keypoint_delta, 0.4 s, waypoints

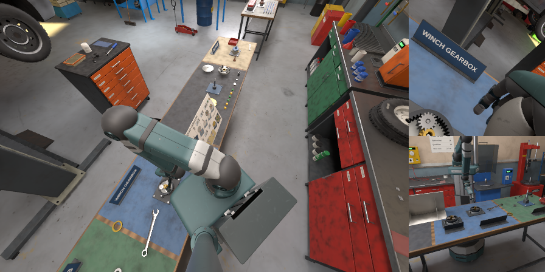R -247 852 213, -5 100 -9, -90 0 43, 33, tips 15 13 124, 15 80 125, 7 44 74. Base. Camera 1850, 0 86 52, 100 0 0

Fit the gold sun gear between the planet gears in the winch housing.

R503487507503500498496500504t500500500i500500500m500500500 B500500500
